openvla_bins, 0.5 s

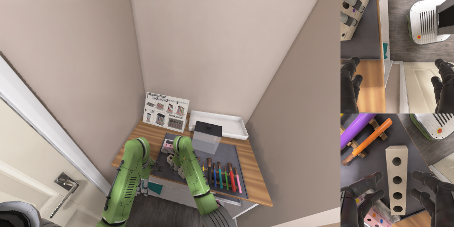R 56 329 724, -2 72 70, -74 46 -49, 49, tips 18 -32 147, 18 33 147, -18 32 147, -18 -33 146. L -110 325 585, 5 76 64, -26 63 -73, 126, tips 18 74 147, 18 -74 147, -18 -74 147, -18 74 147. Base. Camera 1606, 0 -78 -62

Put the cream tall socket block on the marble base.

128 136 134 128 128 128 98 128 129 128 128 127 128 128 126 128 128 129 128 128 128 128 128 128 128 255 128 128 128 128 128 128 128 128 128 128 128 128 128 128 128
